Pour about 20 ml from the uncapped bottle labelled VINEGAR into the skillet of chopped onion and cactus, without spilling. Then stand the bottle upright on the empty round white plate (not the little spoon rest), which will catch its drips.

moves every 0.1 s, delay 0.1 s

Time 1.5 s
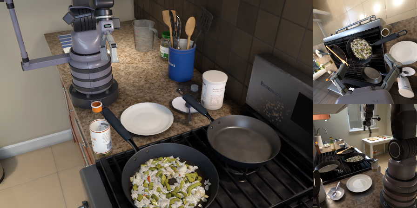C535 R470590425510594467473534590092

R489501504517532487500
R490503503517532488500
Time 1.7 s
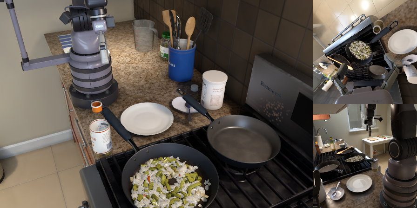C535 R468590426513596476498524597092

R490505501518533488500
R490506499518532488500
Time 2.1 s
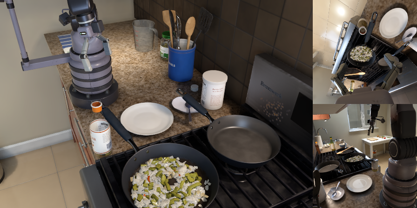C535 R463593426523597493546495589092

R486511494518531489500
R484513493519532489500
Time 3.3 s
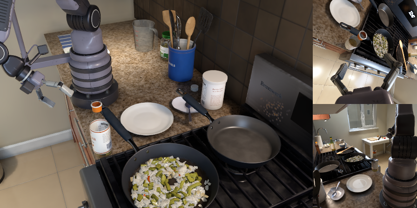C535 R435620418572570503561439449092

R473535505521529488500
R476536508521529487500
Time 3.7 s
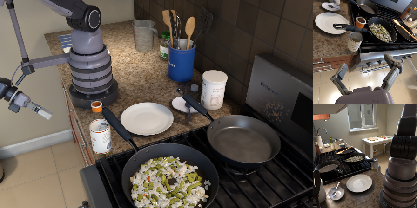C535 R424637421583554487514456411092

R495533517522527484500
R505530520521526483500
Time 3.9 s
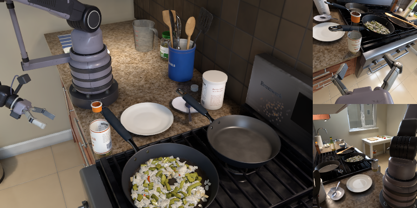C535 R423642424586548481497467406092

R518525523520524483500
R530519524518519484500
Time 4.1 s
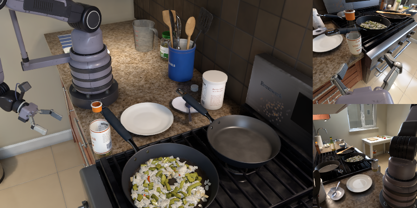C535 R427648429587540472477483404092

R535514521513513489500
R532510516508506494500
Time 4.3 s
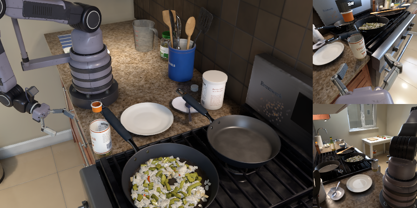C535 R434651433587535466466495406092

R524508511504502497500
R515507506
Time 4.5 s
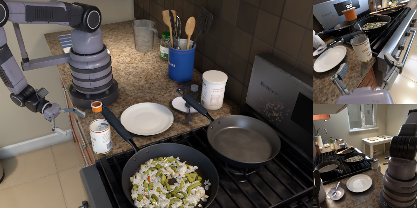C535 R440653436587534466464500407092

R507505502
R503503500500500500500
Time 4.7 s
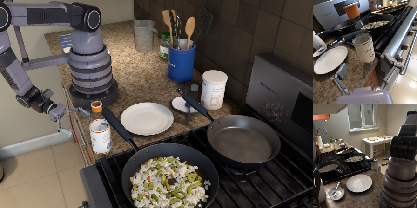C535 R441654436588534466464500407092

hold
hold
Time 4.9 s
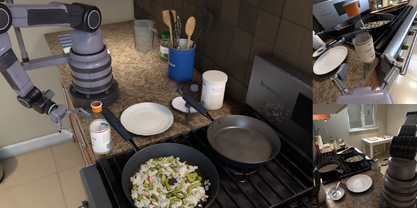C535 R442654436587534466464500407092

R500500500
R505502497
R513505493
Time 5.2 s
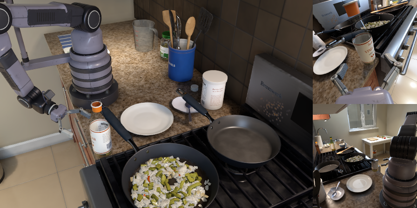C535 R442654436587534466464500407092

R524510488
R531514485
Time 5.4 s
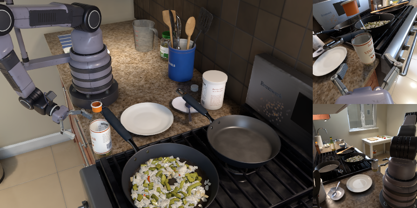C535 R445655434588534466464500407092

R532513486
R526510489500500500460
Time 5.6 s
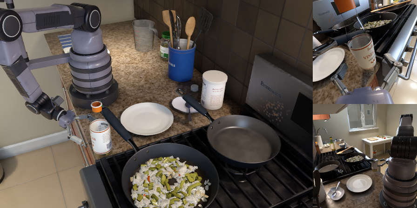C535 R452659431588534466464500407092

R517507494500500500460
R509504497500500500460
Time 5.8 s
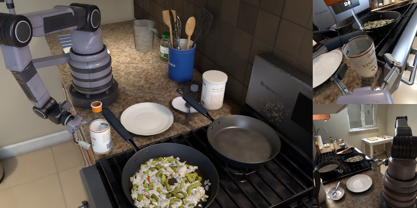C535 R458661429588534466464500407091

R503501499500500500460
R500500499500500500460
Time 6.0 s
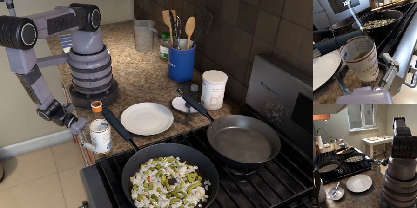C535 R459661429588534466464500407078

R499500500500500500460
R500500500500500500460
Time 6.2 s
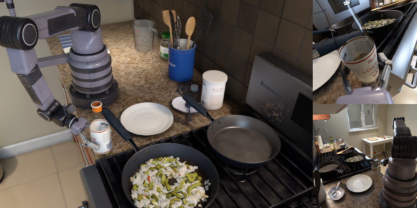C535 R459661429588534466464500407061

R500500500500501500460
R500500500500501500490
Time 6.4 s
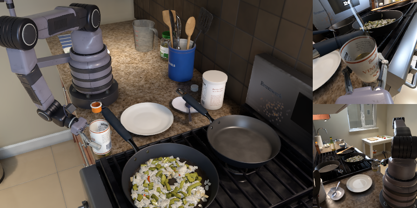C535 R459661428588534466464500407059

R500500500500500500490
R500500500500500500490
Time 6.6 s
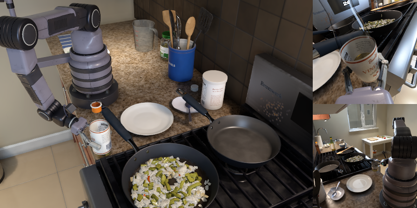C535 R459661428587534466463500407059

hold
R499500500
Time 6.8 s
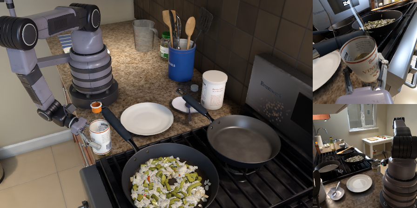C535 R459661428587534466463500407059

R497497499
R491493499
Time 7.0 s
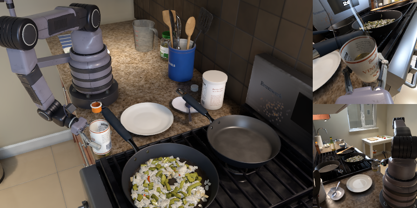C535 R459661428588534466463500407059

R478485501
R467477502500499500500
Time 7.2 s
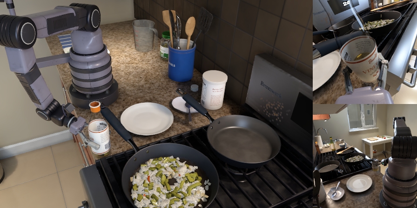C535 R456659428587534466463500407059

R468465497
R477455491
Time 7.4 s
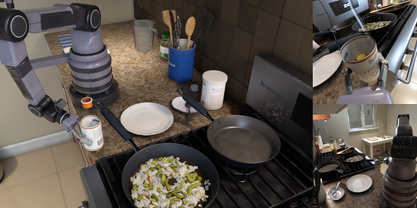C535 R449654429588534466464500407059

R490449490
R498449493
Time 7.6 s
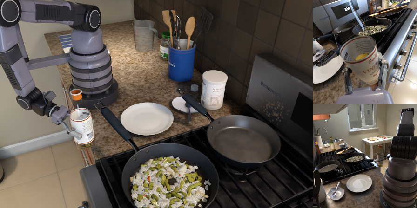C535 R445644427588534466464500407059

R502459497
R503472499
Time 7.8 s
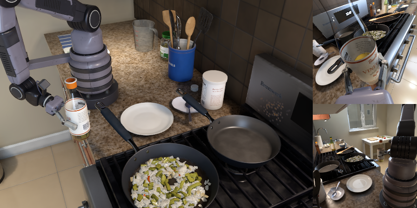C535 R445634425588535466464500407059

R502485500
hold
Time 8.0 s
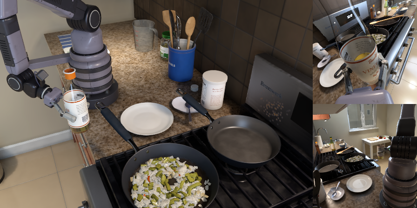C535 R445629425588534466464500407059

R500499500
hold
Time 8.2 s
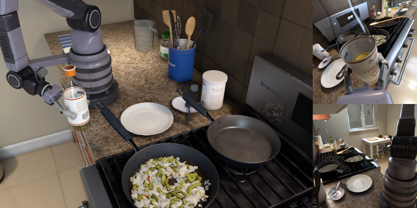C535 R445629425588534466464500407059

R501499499
R505497497502501501500
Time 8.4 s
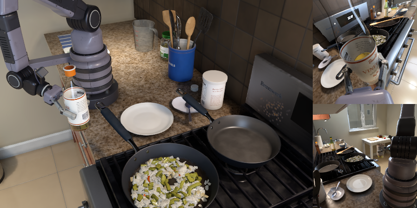C535 R445629425588534466464500407059

R511494495504501502500
R520489492508501504500
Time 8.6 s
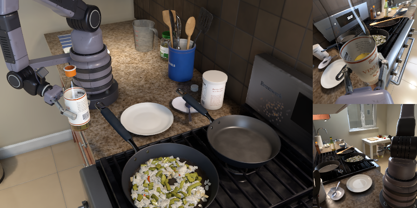C535 R447628424587536466463502407059

R528486489511501505500
R536485487514502506500
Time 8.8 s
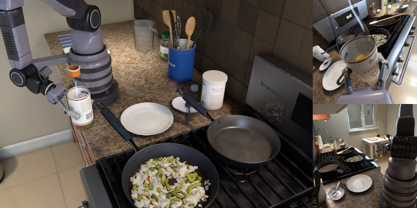C535 R452626423586541468463507407059

R540485487516502507500
R540488490517503507500
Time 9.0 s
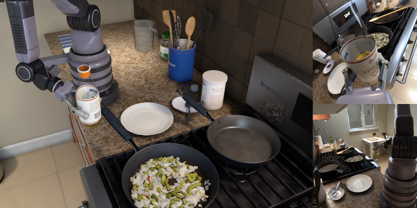C535 R462622419583550474461518410059

R538492493518503507500
R536496496518503507500
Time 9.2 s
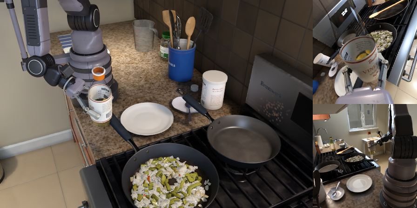C535 R468621418580555477458525413059

R535500500518503507500
R532505503517503507500
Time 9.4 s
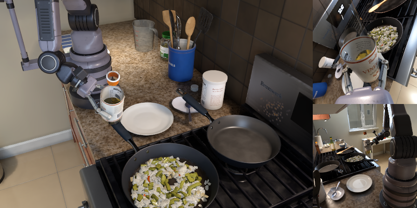C535 R476620417577562484455534417059

R529509506517503506500
R527513508518503506500
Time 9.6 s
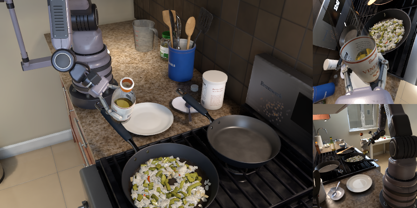C535 R483622418573567490452542423059

R524515509518504506500
R522517510518504506500
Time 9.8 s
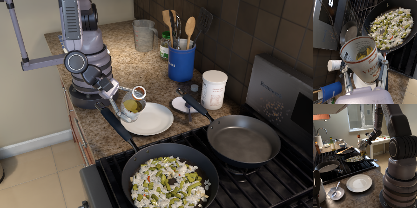C535 R489625420570571498448550430059

R520518511518504505500
R518519511519504505500
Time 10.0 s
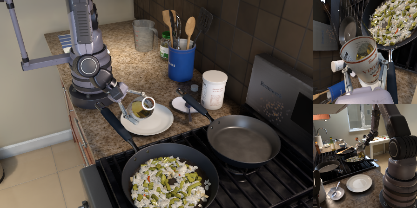C535 R494630422567574508443557441059

R516518510518504505500
R514518509518504505500
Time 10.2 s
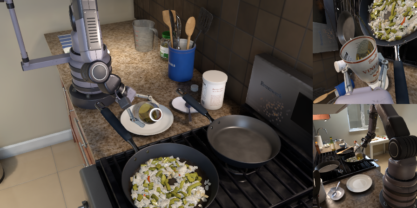C535 R497633424565575514440562449059

R511518508518503504500
R508515506517503504500
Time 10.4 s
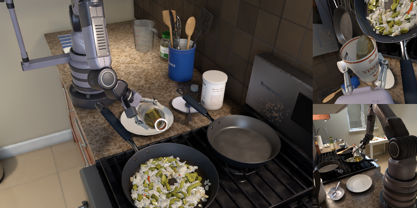C535 R500637426563575522437566459059

R505512504514502503500
R503507502510501502500
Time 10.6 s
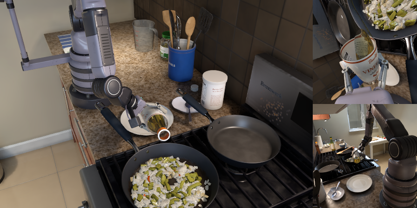C535 R502641427561573530434568468059

R501503501507500501500
R500501500
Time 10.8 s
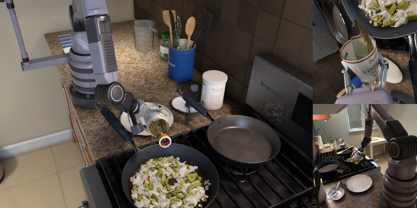C535 R502642427561572535433569473059

hold
hold
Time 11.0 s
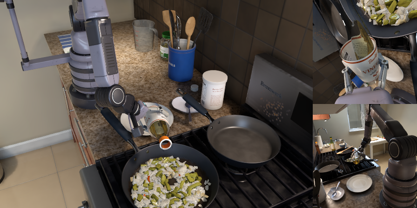C535 R502643428560571536433570474059

hold
hold
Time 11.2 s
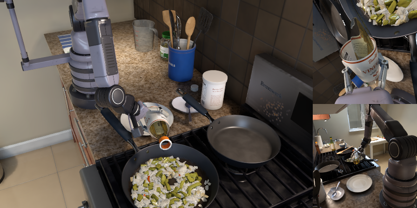C535 R502643428560571536433570474059

hold
hold
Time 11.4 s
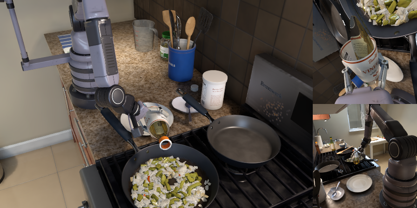C535 R502643428560571536433570474059

hold
hold
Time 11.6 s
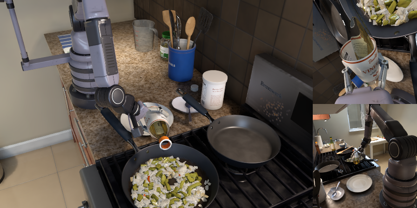C535 R502643428560571536433570474059

hold
R500498500504500501500
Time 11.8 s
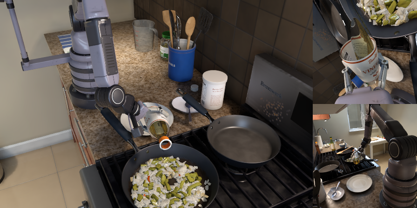C535 R502643428560571536433570474059

R500498500508500502500
R499499500508500502500
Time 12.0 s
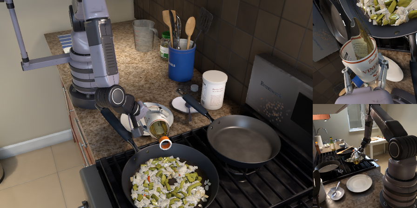C535 R502642428560570539433570477059

R499500500507500502500
R500499500506501501500
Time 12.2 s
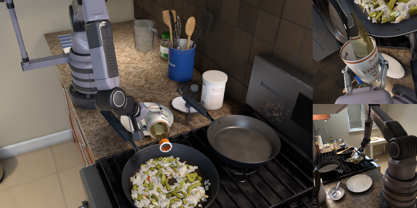C535 R502642428559569543432570481059

hold
R500499500501500500500
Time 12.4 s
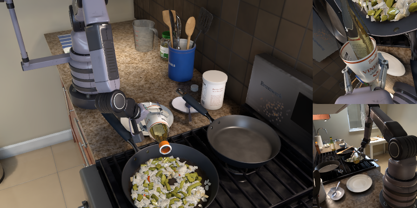C535 R502642428559567545431571484059

hold
hold
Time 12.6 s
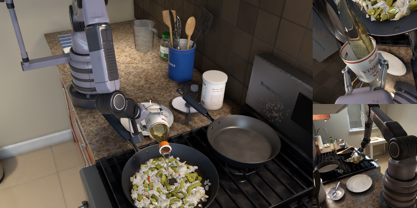C535 R502642428558567546431571484059

R500499500500500500500
hold
